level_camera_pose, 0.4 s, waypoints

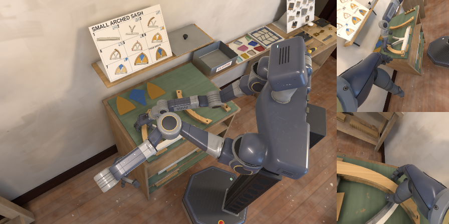R -103 1266 763, -2 100 1, -99 -2 -11, 53, tips 15 13 125, 21 80 126, 4 80 126, -10 40 66, -21 39 60. L -143 1035 389, 0 100 -1, -27 0 -96, 96, tips 15 12 123, 21 -106 124, 4 -106 125, -13 -107 122, -28 -104 102. Base. Camera 1314, 3 81 58, 100 -4 0
R474816441498600501401498489053t500500500i500500500m500500500r500500500l500500500 L464759347500600499473500404096t500500500i500500500m500500500r500500500l500500500 B500500500

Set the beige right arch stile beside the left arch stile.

R474815441t500501500i502500500m502500499
